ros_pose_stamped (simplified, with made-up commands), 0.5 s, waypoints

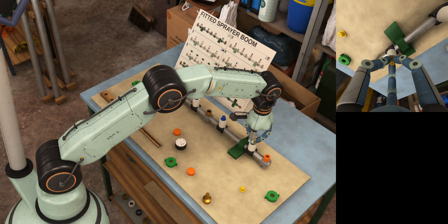R 596 -228 101, 0 0 -100, 94 34 0, 7, tips 0 -11 146, 10 5 147, -10 6 146. Base. Camera -195 -683 1104, 46 54 -71, 76 -65 0
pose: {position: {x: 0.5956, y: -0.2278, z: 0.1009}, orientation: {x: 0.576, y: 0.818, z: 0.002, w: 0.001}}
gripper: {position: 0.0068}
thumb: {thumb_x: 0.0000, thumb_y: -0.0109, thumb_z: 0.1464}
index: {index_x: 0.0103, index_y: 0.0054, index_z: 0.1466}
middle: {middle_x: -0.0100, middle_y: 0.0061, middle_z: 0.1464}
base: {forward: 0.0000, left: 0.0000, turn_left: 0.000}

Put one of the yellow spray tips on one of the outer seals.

pose: {position: {x: 0.5941, y: -0.2276, z: 0.0965}, orientation: {x: 0.576, y: 0.818, z: 0.002, w: 0.002}}
gripper: {position: 0.0000}
thumb: {thumb_x: 0.0000, thumb_y: 0.0015, thumb_z: 0.1399}
index: {index_x: -0.0064, index_y: -0.0038, index_z: 0.1362}
middle: {middle_x: 0.0066, middle_y: -0.0022, middle_z: 0.1364}
